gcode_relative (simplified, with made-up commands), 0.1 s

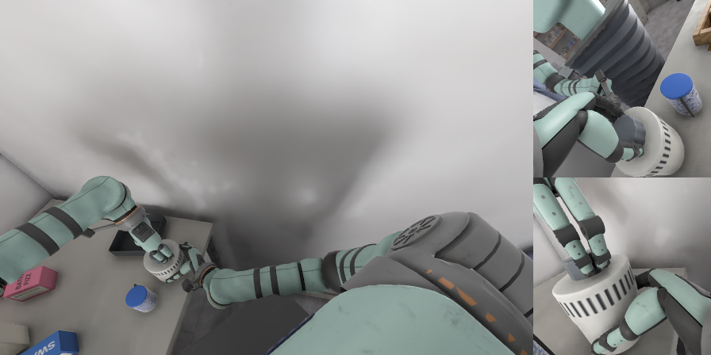R 409 60 827, 43 80 -42, 88 -47 0, 81, tips 13 -9 104, 17 86 105, 3 86 106. L 411 71 907, 1 1 -100, 91 42 1, 39, tips 14 -12 104, 17 -63 105, 2 -63 105. Base. Camera 84 -45 1461, 55 -37 -75, -54 -84 2

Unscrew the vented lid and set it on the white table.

T1 G91 G1 X0.0 Y0.3 Z0.0 A0.0 B0.0 C0.0 S66.9
T2 G91 G1 X-0.4 Y0.3 Z0.2 A0.1 B0.0 C10.9 S24.3
T2 M100 (thumb) -0.9 3.2 0.9
T2 M100 (index) 0.2 -1.9 1.2
